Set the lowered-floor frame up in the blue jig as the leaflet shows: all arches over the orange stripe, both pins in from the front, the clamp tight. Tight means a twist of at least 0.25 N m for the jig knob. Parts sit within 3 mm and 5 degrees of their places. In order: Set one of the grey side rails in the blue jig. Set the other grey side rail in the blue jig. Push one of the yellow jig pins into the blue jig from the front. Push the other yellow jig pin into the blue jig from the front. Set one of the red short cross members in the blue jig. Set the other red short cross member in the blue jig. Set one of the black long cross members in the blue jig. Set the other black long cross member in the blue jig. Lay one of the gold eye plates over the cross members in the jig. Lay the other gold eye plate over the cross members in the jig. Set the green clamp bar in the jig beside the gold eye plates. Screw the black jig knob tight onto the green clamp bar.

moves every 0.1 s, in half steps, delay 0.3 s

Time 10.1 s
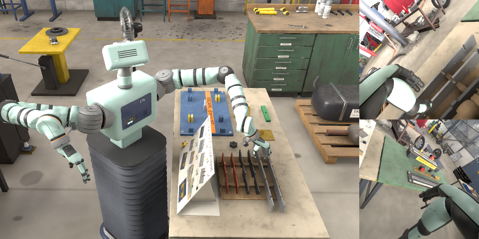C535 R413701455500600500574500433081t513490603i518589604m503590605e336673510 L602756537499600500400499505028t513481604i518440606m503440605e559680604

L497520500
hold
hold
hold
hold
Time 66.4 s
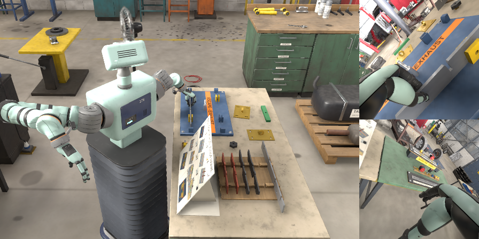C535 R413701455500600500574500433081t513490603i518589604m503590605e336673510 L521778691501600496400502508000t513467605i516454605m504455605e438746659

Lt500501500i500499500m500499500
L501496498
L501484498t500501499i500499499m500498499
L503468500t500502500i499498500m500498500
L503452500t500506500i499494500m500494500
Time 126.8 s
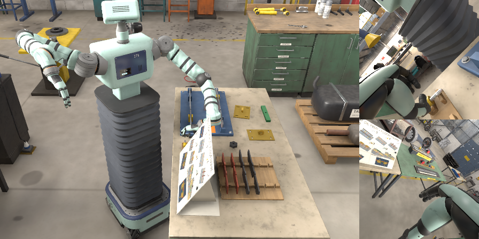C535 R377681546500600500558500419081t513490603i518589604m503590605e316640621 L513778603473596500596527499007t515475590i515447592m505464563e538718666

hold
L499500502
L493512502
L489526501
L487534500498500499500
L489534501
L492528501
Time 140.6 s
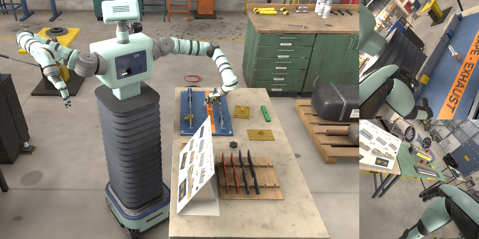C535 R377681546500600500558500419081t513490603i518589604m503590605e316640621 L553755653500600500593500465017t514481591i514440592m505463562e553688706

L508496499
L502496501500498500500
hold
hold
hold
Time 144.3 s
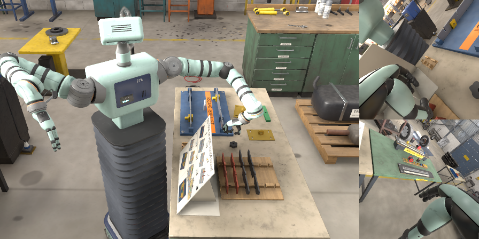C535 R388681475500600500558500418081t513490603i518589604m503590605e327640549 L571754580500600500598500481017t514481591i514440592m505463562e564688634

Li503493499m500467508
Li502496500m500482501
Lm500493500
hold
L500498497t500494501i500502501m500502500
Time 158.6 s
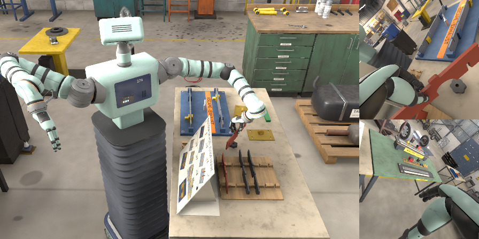C535 R389681474500600500558500418081t513490603i518589604m503590605e327640549 L578752584505600503587497450000t512468605i517456605m502454605e565686632

L477494605497534500500
L467494602499534502500
L458492597500532500500
L451492592500530500500
L446492590499528502500
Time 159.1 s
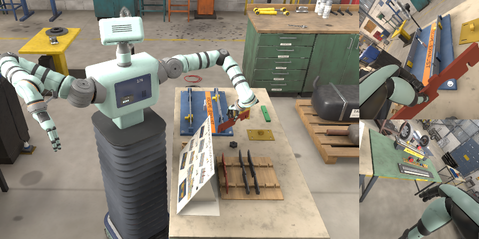C535 R389681474500600500558500418081t513490603i518589604m503590605e327640549 L577752616506600499563495423001t512468605i517456605m502454605e558674653

L442492587499528502500
L442492587500528500500e471422482
L442492587500528500500
L442494587499528502500
L444496586499526502500
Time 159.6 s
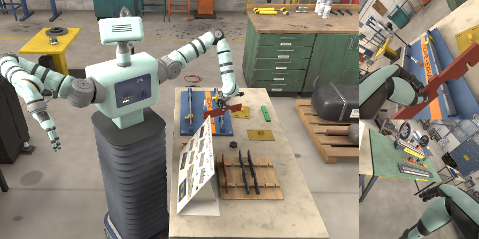C535 R388681475500600500558500418081t513490603i518589604m503590605e327640549 L564752642505600496538494408001t512468605i517456605m502454605e549647655

L448500577499524502500
L454504566500522503500
L465514549502516501500
L476526532500512500500
L489528517
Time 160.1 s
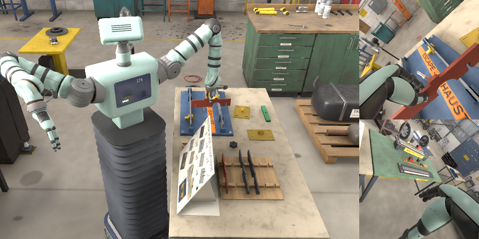C535 R388681475500600500558500418081t513490603i518589604m503590605e327640549 L550753664504600493515492401001t512468605i517456605m502454605e544636652

L497524503
L500512497
hold
hold
hold
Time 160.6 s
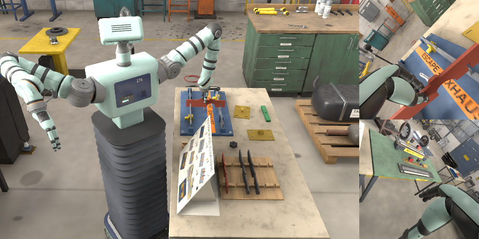C535 R388681475500600500558500418081t513490603i518589604m503590605e327640549 L543760674502600492504492400001t512468605i517456605m502454605e547643656

hold
hold
L501492496
hold
L501494496
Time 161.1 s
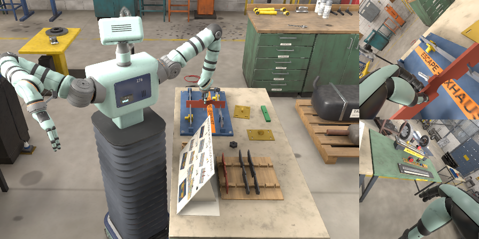C535 R388681475500600500558500418081t513490603i518589604m503590605e327640549 L543761674502600492504492400001t512468605i517456605m502454605e547644657

hold
hold
hold
hold
hold
L498504499502498501500
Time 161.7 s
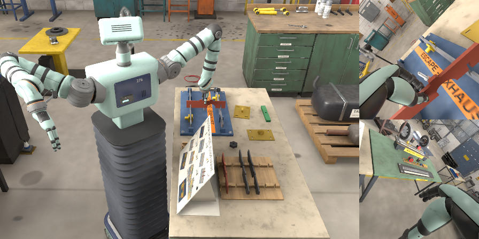C535 R388681475500600500558500418081t513490603i518589604m503590605e327640549 L543761673502600492504492400001t512468605i517456605m502454605e547644657

L498512499
L500514500500498500500
L500516500
L498522499
L500528497
L500532497
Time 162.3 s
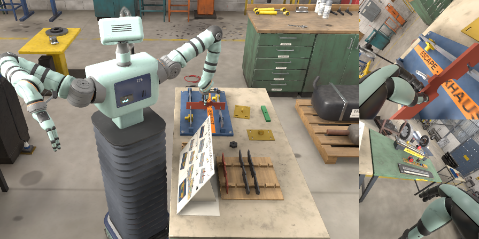C535 R388681475500600500558500418081t513490603i518589604m503590605e327640549 L543764673502600493505493400001t512468605i517456605m502454605e548647658

L500530497
L498526499
L498520499
L498508499
L500498497
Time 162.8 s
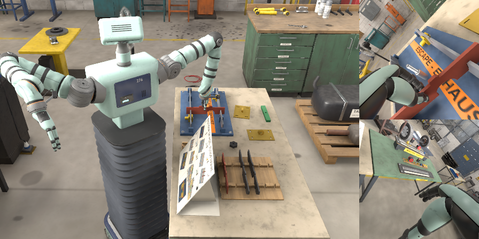C535 R388681475500600500558500418081t513490603i518589604m503590605e327640549 L543773673501600493505493400001t512468605i517456605m502454605e550657662

hold
hold
L498498499t501496499i500502499m501500501
Lt500499499i500501499m501500500
Lt500501500i500499500m500500499
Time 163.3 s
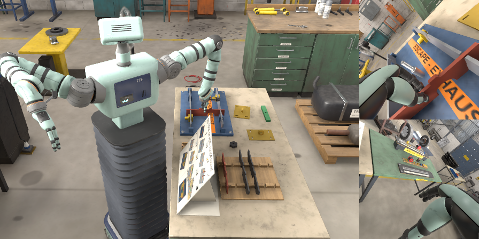C535 R388681475500600500558500418081t513490603i518589604m503590605e327640549 L543777673502600493505493400000t512468605i517456605m502454605e550661663

L500494497m499499499
L501478498t500501500i500499500m499498500
L501458496t500502500i500498500m500498500
L501440486502496501500t500506499i500494500m500495500
L503430471502490501500t500509499i500488500m500490500
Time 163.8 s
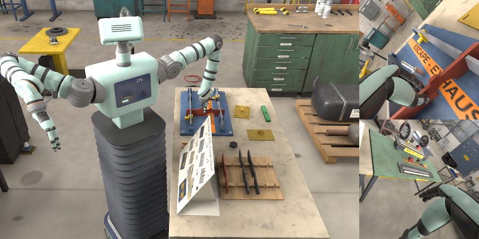C535 R388681475500600500558500418081t513490603i518589604m503590605e327640549 L543777673502600493505493400005t512471605i517454605m502453605e550660663

L508440442501482498500t500509499i500489500m501490500
L511456416502474501500
L513472405500468503500
L515484399502466501500
L515492396502466501500
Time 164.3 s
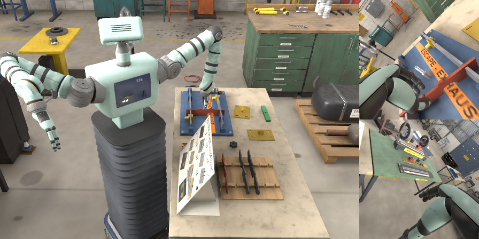C535 R388681475500600500558500418081t513490603i518589604m503590605e327640549 L544763669502600494511493401019t512477605i517446605m502445605e548646657

L515496396500466503500
L513498395500466503500
L513500395499466502500
L513500395500466500500
L513500395502466501500
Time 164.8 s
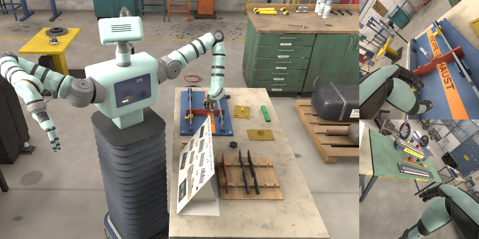C535 R388681475500600500558500418081t513490603i518589604m503590605e327640549 L548758639503600496543495410028t512481604i517441605m503441605e551653658

L515500396500466503500e530570457
L513498398499468502500e526562449
L512498396500468500500e523556446
L513498398500466500500
L512498399500466500500
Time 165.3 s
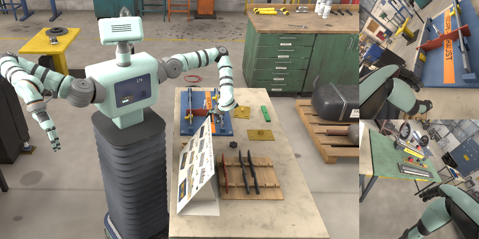C535 R388681475500600500558500418081t513490603i518589604m503590605e327640549 L551758611502600498570497428028t512481604i517441605m503441605e559675652

L512498399499466502500
L512498399499468502500
L512498399498468499500
L514498400498466499500
L514500400497466500500
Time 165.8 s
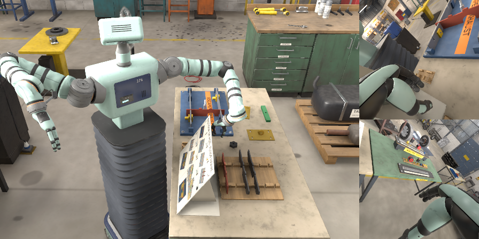C535 R388681474500600500558500418081t513490603i518589604m503590605e327640549 L555758582501600500589499454028t512481604i517441605m503441605e564689635

L514504400497466500500
L513510405497468500500
L509522422498474499500
L507534447498480499500
L506540474
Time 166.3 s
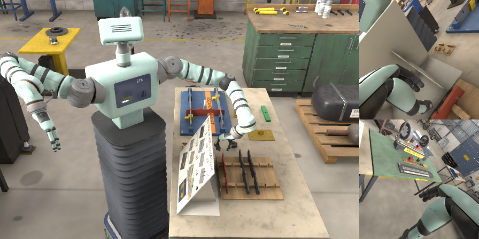C535 R388681474500600500558500418081t513490603i518589604m503590605e327640549 L559759554500600501599501484028t512481604i517441605m503441605e564696614

L502538494497496497500
L500522503
hold
hold
L500498503
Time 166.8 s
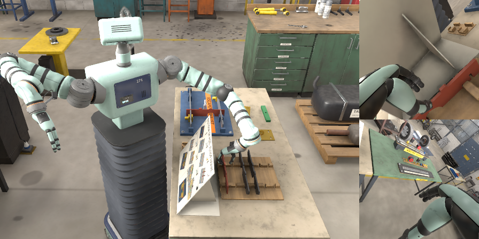C535 R388681474500600500558500418081t513490603i518589604m503590605e327640549 L560768541499600500600501499028t512481604i517441605m503441605e560703602

L500498503
hold
L499498504
L499498507
hold
hold
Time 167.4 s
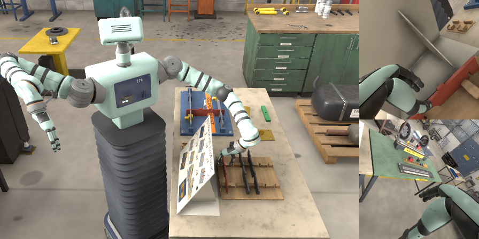C535 R388681474500600500558500418081t513490603i518589604m503590605e327640549 L560769541500600500600500499028t512481604i517441605m503441605e560704602

hold
hold
Le493518502
Le486536501
Le482540501
Le480538499
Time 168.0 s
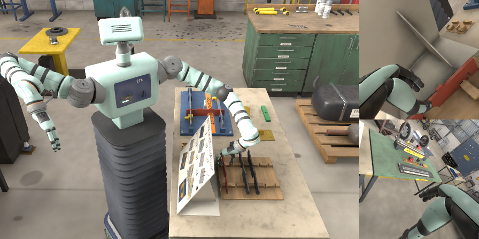C535 R388681474500600500558500418081t513490603i518589604m503590605e327640549 L560769542500600500600500499028t512481604i517441605m503441605e560704603

Le484530497
hold
hold
hold
L500510500
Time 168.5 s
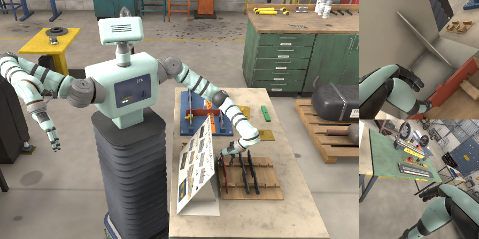C535 R388681474500600500558500418081t513490603i518589604m503590605e327640549 L560769542499600500600501499028t512481604i517441605m503441605e556713603

L498526499501500498500
L496534499
L497536500
L499530502
L499522502
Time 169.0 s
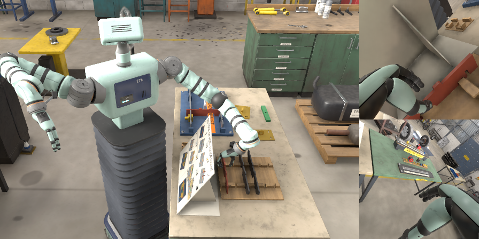C535 R388681474500600500558500418081t513490603i518589604m503590605e327640549 L560773541500600500600500499028t512481604i517441605m503441605e554715602

L499510502
hold
hold
hold
Lt500487500i501509500m500510501
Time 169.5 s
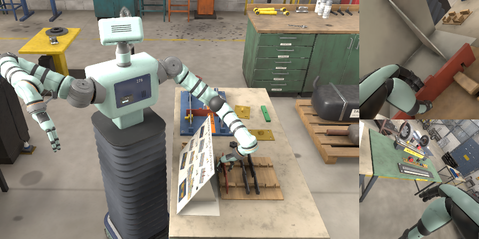C535 R388681474500600500558500418081t513490603i518589604m503590605e327640549 L560780541500600501600500499028t512481604i517441605m503441605e552718599

Lt501482499i501510500
Li500511499m500511500
Li499511498m500507499
Lt501491498
Lt502489497i499512496m501505499
Lt502485496i499514495m501506499
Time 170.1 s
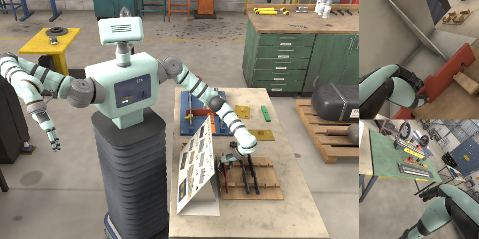C535 R388681474500600500558500418081t513490603i518589604m503590605e327640549 L560780541500600500600500499005t513468604i518450605m503450606e552718599

Lt503483494i499515494m501508498
Lt503479491i499517492m500508497
Li498518490m500508495
Lt502478490
hold
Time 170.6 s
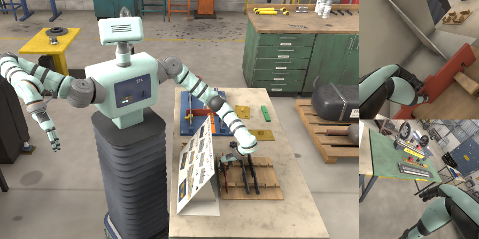C535 R388681474500600500558500418081t513490603i518589604m503590605e327640549 L560780541500600500600500499001t513468605i518455605m504454606e552718599

L500496503
L500486503
L500474503
L499458502
L499448502
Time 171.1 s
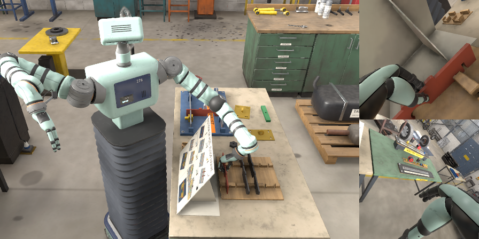C535 R388681474500600500558500418081t513490603i518589604m503590605e327640549 L560780541500600500600500499000t513469605i518456604m504455605e552718599

L499434502
L499426504
L497422513500496500500
L497422529500492500500
L495438560500484503500
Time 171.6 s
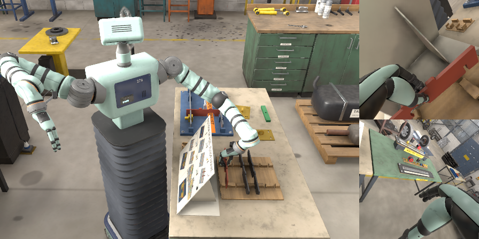C535 R388681474500600500558500418081t513490603i518589604m503590605e327640549 L560769541501600500600499499001t512469605i518457604m504455605e555714603

L491458591500476503500
L490476605500472503500e498486624
L489486609500472503500
L489492606502470501500
L490496605502470501500
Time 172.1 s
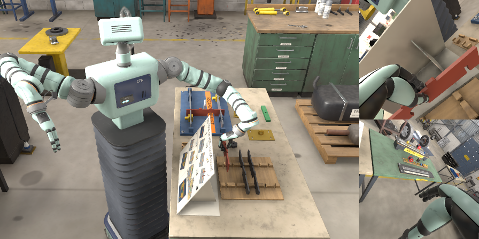C535 R388681474500600500558500418081t513490603i518589604m503590605e327640549 L559753553501600500599499511001t512469605i518457604m504455605e561705622

L490496605502472501500
L487496605502472501500
L487496605502470501500e445450600
L490496605500472500500
L490496605500472500500
